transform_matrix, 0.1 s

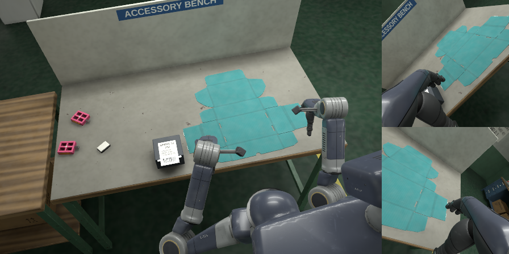R 539 -13 197, 0 0 -100, 100 0 0, 96, tips 15 -12 123, 21 106 124, 4 106 125, -13 107 122, -28 104 102. L 378 355 203, 0 0 -100, -100 0 0, 96, tips 15 12 123, 21 -106 124, 4 -106 125, -13 -107 122, -28 -104 102. Base. Camera -219 361 1172, 61 6 -79, 1 -100 -6
right matrix: 0.000 1.000 -0.001 0.539 1.000 0.000 -0.003 -0.013 -0.003 -0.001 -1.000 0.197; gripper: 0.096; thumb: 0.015 -0.012 0.123; index: 0.021 0.106 0.124; middle: 0.004 0.106 0.125; ring: -0.013 0.107 0.122; little: -0.028 0.104 0.102
left matrix: 0.000 -1.000 -0.002 0.378 -1.000 0.000 -0.002 0.355 0.002 0.002 -1.000 0.203; gripper: 0.096; thumb: 0.015 0.012 0.123; index: 0.021 -0.106 0.124; middle: 0.004 -0.106 0.125; ring: -0.013 -0.107 0.122; little: -0.028 -0.104 0.102
base: 0.000 0.000 0.000

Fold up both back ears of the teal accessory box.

right matrix: 0.000 1.000 -0.001 0.537 1.000 0.000 -0.002 -0.013 -0.002 -0.001 -1.000 0.198
left matrix: 0.000 -1.000 -0.001 0.376 -1.000 0.000 -0.001 0.355 0.001 0.001 -1.000 0.204
base: 0.019 -0.002 0.025
